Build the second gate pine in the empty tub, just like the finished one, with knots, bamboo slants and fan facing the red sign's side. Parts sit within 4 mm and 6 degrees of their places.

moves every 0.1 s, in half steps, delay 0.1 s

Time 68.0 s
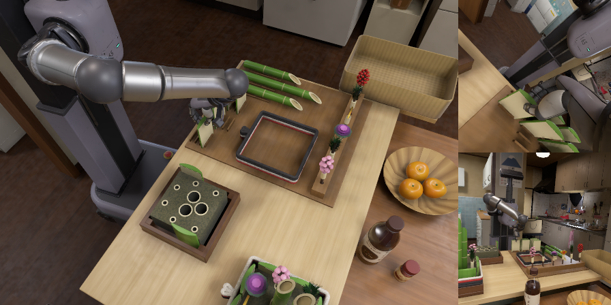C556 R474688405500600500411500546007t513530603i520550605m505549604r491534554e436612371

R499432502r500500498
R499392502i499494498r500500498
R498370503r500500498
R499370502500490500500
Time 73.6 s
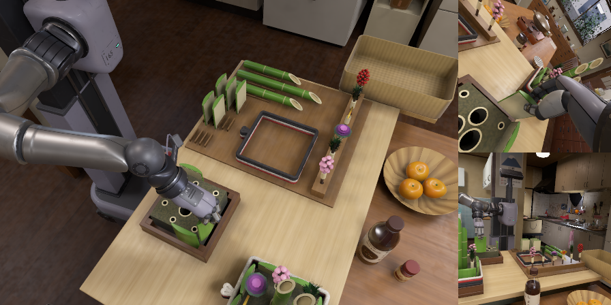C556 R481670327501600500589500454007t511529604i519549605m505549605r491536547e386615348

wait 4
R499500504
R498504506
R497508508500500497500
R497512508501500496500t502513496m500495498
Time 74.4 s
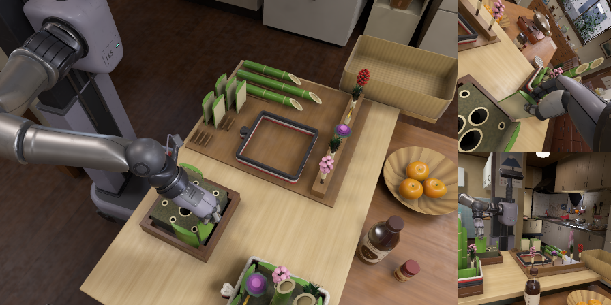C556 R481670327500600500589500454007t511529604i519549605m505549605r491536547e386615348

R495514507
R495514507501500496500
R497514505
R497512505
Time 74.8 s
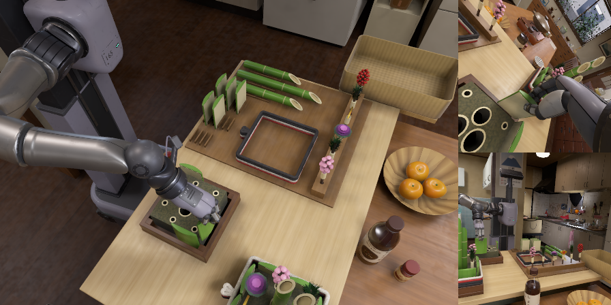C556 R481672328502600500589498454007t512530604i519549605m505549605r491536547e385617347

R499512504
R499512504
R499512504
R498510506
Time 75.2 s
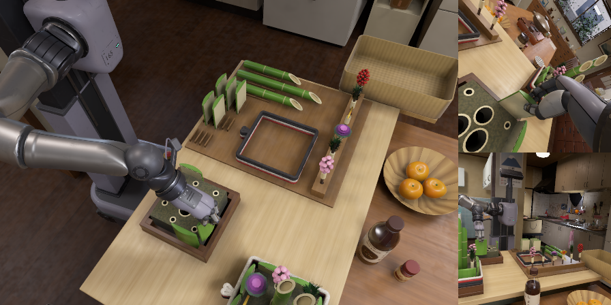C556 R480675328503600500589497454007t512530604i519549605m505549605r491536547e385618347

R497510505
R497510505
R498512503
R498512503
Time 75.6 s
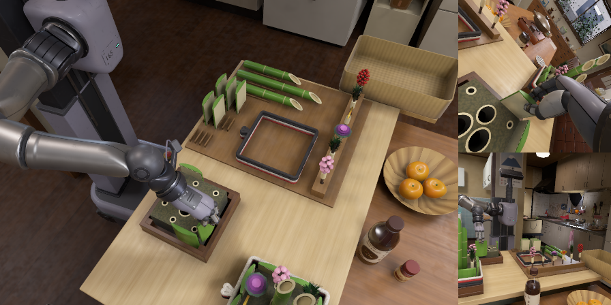C556 R480676328503600500589497454007t512530604i519549605m505549605r491536547e384618347

R499514502
R499514502
R499514502
R500512503
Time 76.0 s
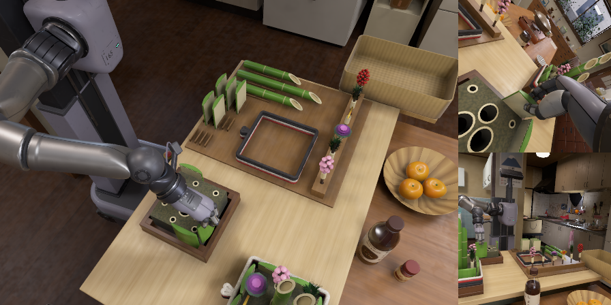C556 R480679329503600501589497454007t512530604i519549605m505549605r491536547e385619347

R500512503
R500512503
R499512502
R499514502
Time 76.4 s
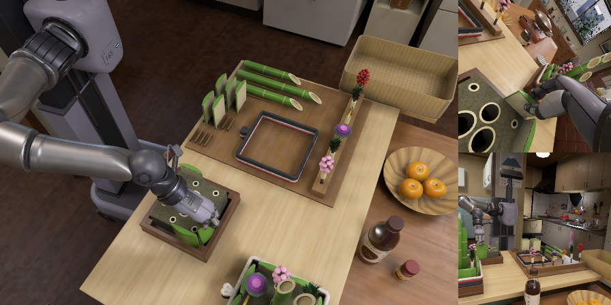C556 R480681329503600500589497454007t512530604i519549605m505549605r491536547e385619347

R499514502
R500514503
R500512503
R500512503
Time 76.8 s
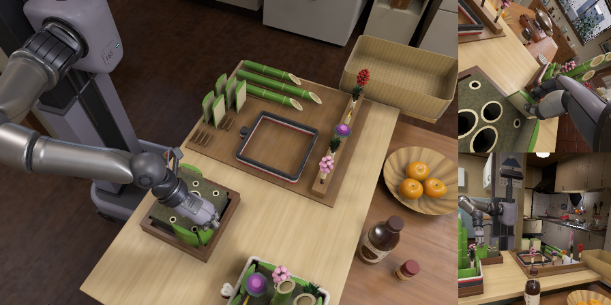C556 R480683329503600501589497454007t512530604i519549605m505549605r491536547e386619347

R500512503
R499510502
hold
hold
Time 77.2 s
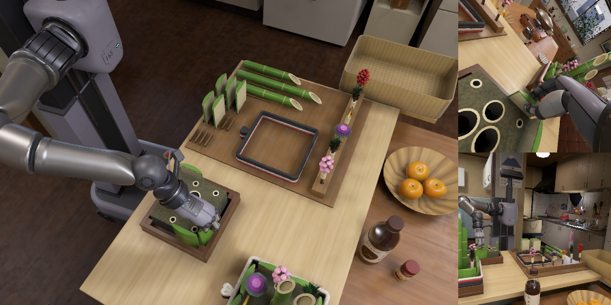C556 R480685329503600500589497454007t512530604i519549605m505549605r491536547e386619347

hold
R500498503t502511496i500494498
Rt501505498i500497499m500498499
Rt500499500i500501500m500501500
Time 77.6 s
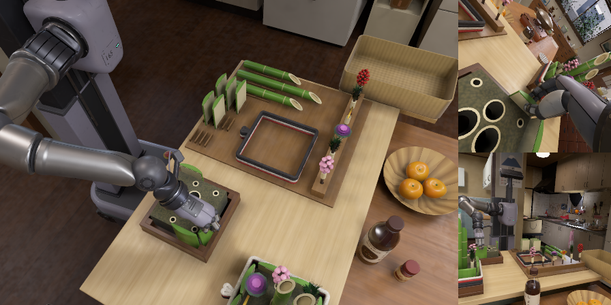C556 R480686329503600500589497454007t512530604i519549605m505549605r491536547e386620347

Rt500498500i499502500m500502500
Rt500497500i499503500m500503500
Rt500497500i500503500m500503500
Rm500504500
Rt500498500i501502500r500499504
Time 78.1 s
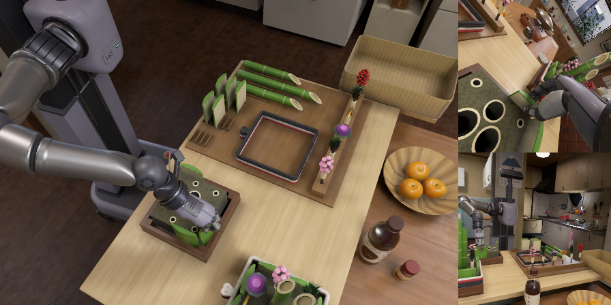C556 R480686329503600500589497454013t512526604i518552605m505552605r491536547e386620347

Rt501498500
R500476507i501501500r500499505
R503446517i501501500r500499505
R510436549
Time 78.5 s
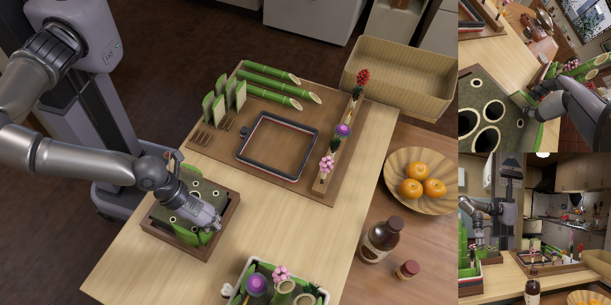C556 R480685329503600500589497454018t512524604i519554605m505555605r491535551e386619347

R517450590499500502500
R524472627
R527488646e544462514
R529494654e556460517
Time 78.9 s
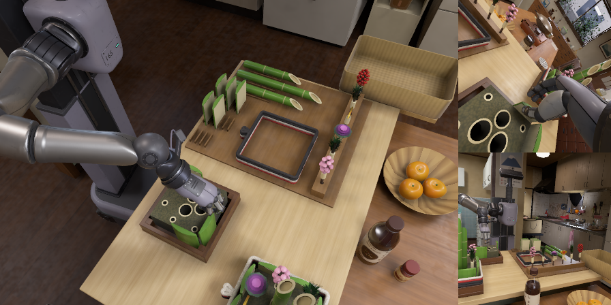C556 R482678339503600500589498454018t513524604i520555605m505555605r491534555e387616348

R527498656e569458524
R529500657502500501500e580456529
R529500657
R529500657500500503500
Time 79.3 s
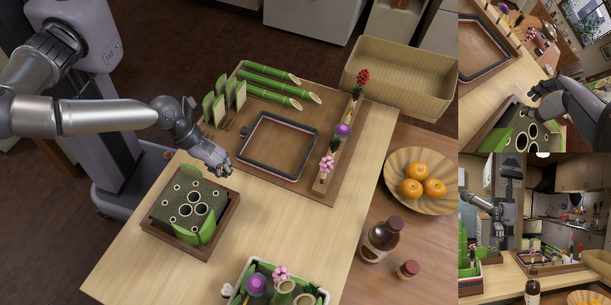C556 R486677362502600500589498454018t513524604i520555605m505555605r491534555e396609351

R529500657
R529500657
R528500659
R528500659e600478577
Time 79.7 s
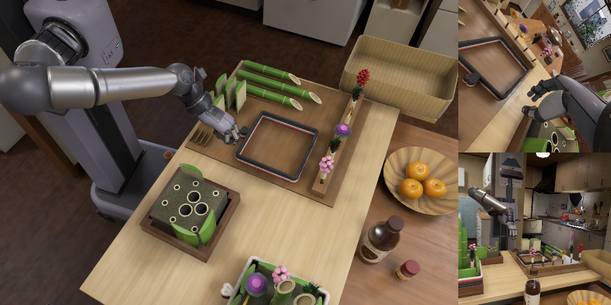C556 R491677385501600500589499454018t513524604i520555605m505555605r491534555e412602359

R528498659
R528498659
R528498659
R527502653500500503500
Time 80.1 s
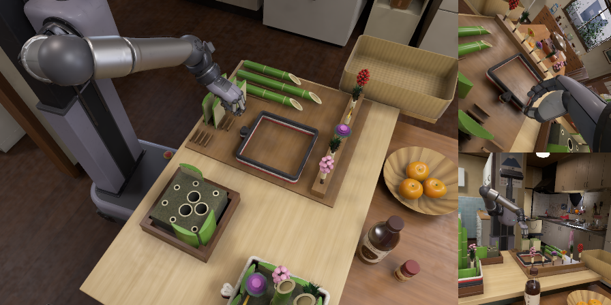C556 R496677409501600500589499454018t513524604i520555605m505555605r491534555e427598372

R525506645
R519520619
R514534585
R507534549
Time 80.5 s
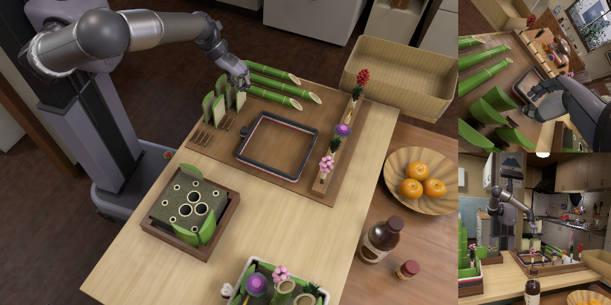C556 R500678431500600500588500453018t513524604i520555605m505555605r491534555e440599388

R503524524
hold
hold
hold
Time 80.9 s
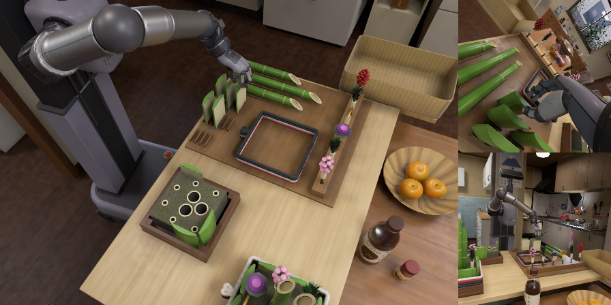C556 R501682438499600500589500453018t513524604i520555605m505555605r491534555e444601393

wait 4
R501508498500498500500
R502518497
R502528497
R501528498
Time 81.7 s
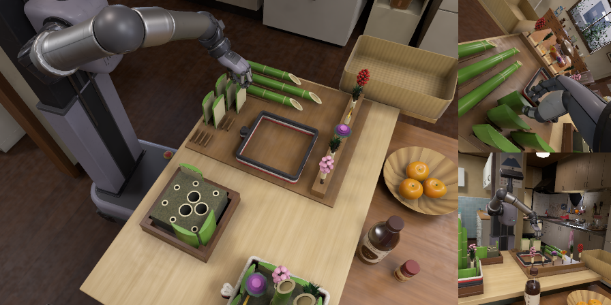C556 R501683437500600500589500454018t513524604i520555605m505555605r491534555e444602393

R499522502
hold
hold
Rt500503500i500497500m500496500
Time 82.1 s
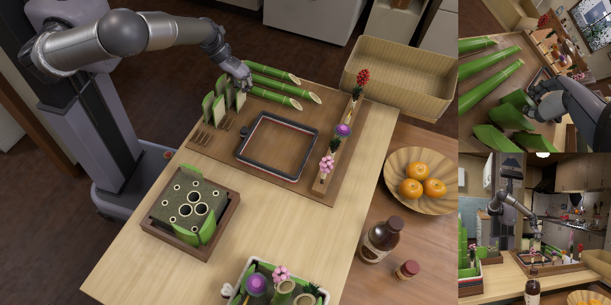C556 R501687437500600500589500454018t513524604i520555605m505555605r491534555e445604393

Rt500504500
Ri500496500m500496500
Rt500503500i500496500m500496500
Rt500503500i500496500
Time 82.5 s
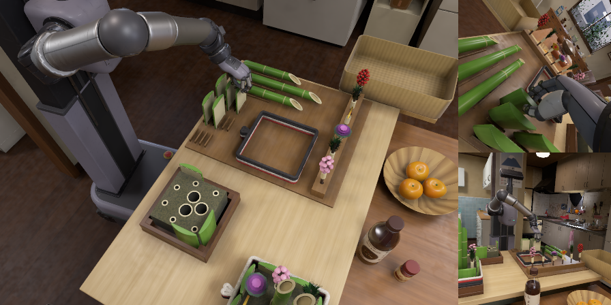C556 R501687437500600500589500454012t513527604i520552605m505551605r491534555e445604393

Rt500499500i499500500m501500500
Rt500505499i499499500m500498499
Rt501511496i499496498m500496497r500500498
R500494500t502515495i499494498m499494497
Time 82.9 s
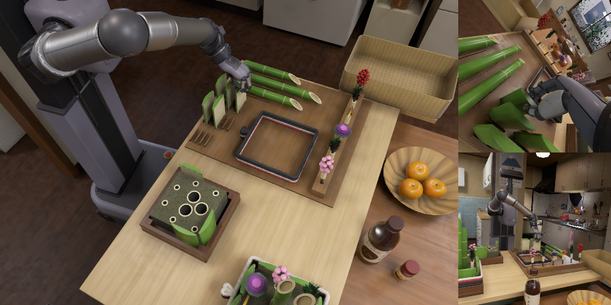C556 R501687437500600500589500454010t513528604i520550605m506550605r491534555e445604393

R500464500t501513495r500500497
R499426502t501513496i499493498m499493498
R499386502r500500498
R497362500501502498500i499492497m500493497r500500498
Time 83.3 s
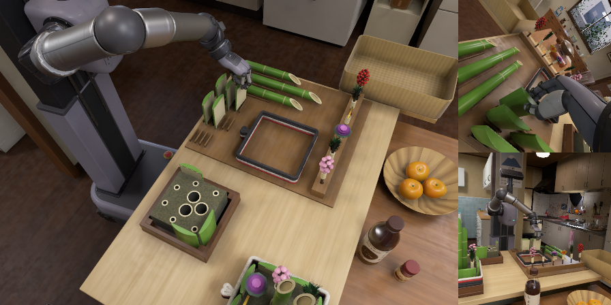C556 R502682437500600500589500454007t513530604i520550605m505549605r491534552e444602393

R496360492500512500500r500500498
R493372478500524500500
R489402456500536500500r500501498e464466485
R485432434500546500500
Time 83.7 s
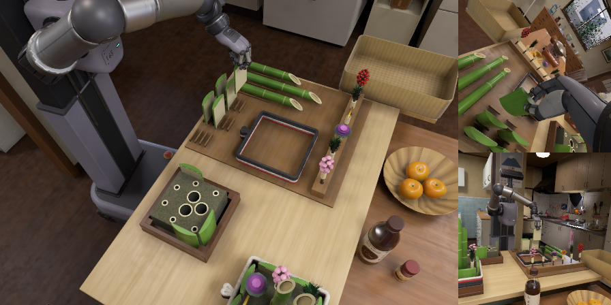C556 R501661435500600500586500448007t513529604i520549605m505549605r491534550e437593391

R481462416500552500500
R481480406500556500500i499494498r500501498
R478492402500556500500
R480496400500556500500
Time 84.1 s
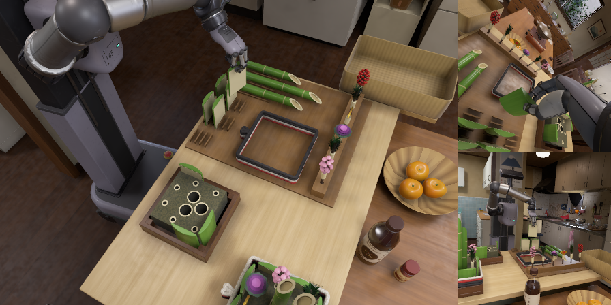C556 R499655423500600501569500427007t513529604i520549605m505549605r491535548e432590387

R480498400499556502500
R480498400497556500500
R480498400497556500500
R480496400498556499500
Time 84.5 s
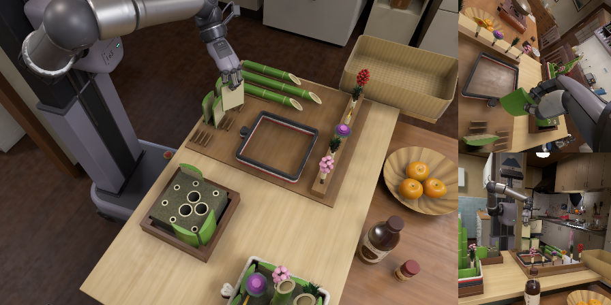C556 R495655407500600500544500410007t513529604i520549605m505549605r491536547e429590382

R478496399500556500500
R478498399500556500500
R480498400500556500500
R480498400500556500500
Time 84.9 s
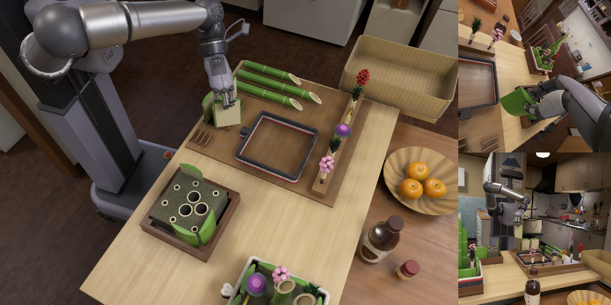C556 R492654391500600500516500401007t513529604i520549605m505549605r491536547e425590378

R480498400499556502500
R480498400499554502500
R478498402499554502500
R478502402498554499500
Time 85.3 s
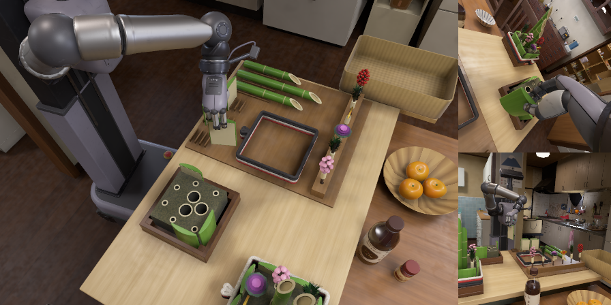C556 R489654376500600500487500401007t513529604i520549605m505549605r491536547e424592374

R480522410498554499500
R482544421500552500500
R487580445500538500500
R492604465
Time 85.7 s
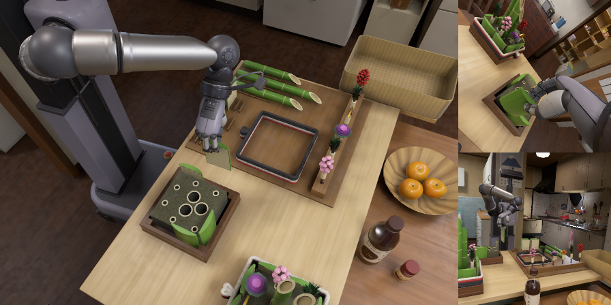C556 R486658362500600501460501409007t513529604i520549605m505549605r491536547e423595371

R498608486
R498592496
R499560502
Rt502514495r500501500
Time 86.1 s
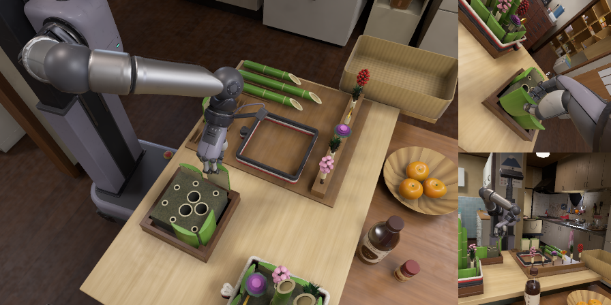C556 R486674359500600500454500411007t513529604i520549605m505549605r491536547e427602368

hold
hold
hold
hold
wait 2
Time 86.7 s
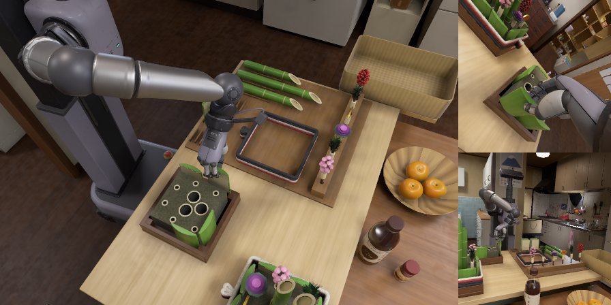C556 R486677359500600500454501411007t513529604i520549605m505549605r491536547e428604368

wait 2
R498498503
R496500502497498500500
R492502501497496500500
R490502500496494502500
R487502501496494502500
R487502501496494502500
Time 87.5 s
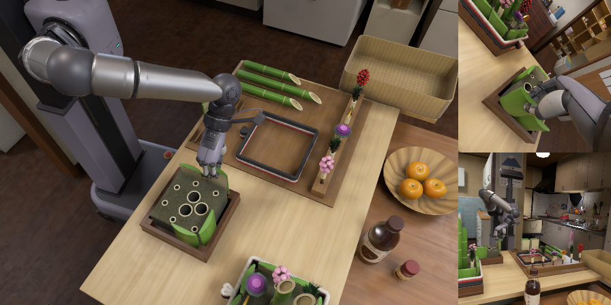C556 R485677358500600499456499410007t513529604i520549605m505549605r491536547e427603368

R489504502497494500500
R492506501
R494510501
R496512502499498502500
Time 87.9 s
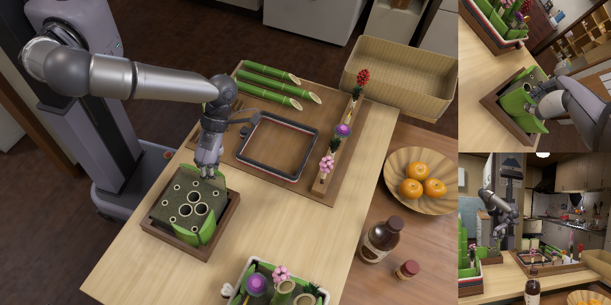C556 R483678358499600498458498409007t513529604i520549605m505549605r491536547e426603367

R498512503
R499512504
R500512503
R499514502
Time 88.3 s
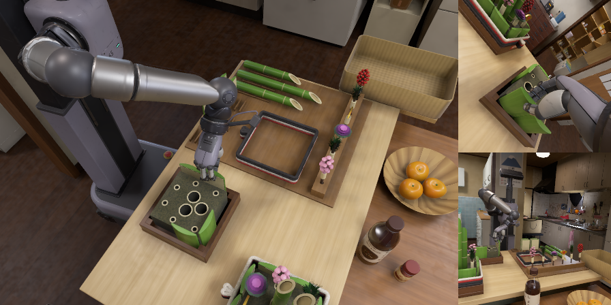C556 R483680358499600497459497409007t513529604i520549605m505549605r491536547e427604367

R499514502
R499514502
R500512503
R500512503
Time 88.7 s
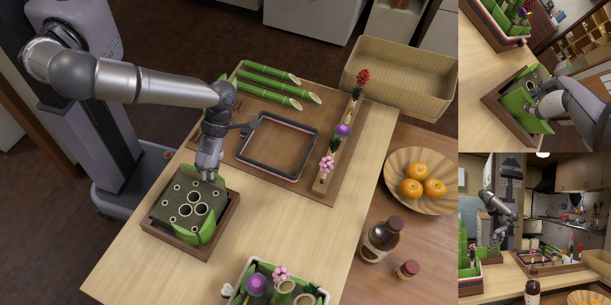C556 R483683358499600497459497409007t513529604i520549605m505549605r491536547e428605367

R499512502
R498512503
R498512503
hold
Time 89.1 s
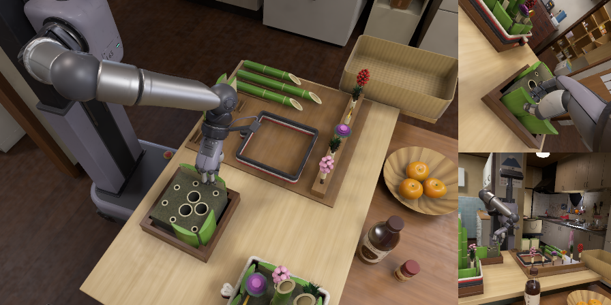C556 R483685358499600497459497409007t513529604i520549605m506549605r491536547e428606367

hold
hold
R499500502
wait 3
Rt501511496i499495498m499496498
Rt500504499i500498500m500499500
Rt500499500i500501500m500501500
Rt500498500i500502500m500502500
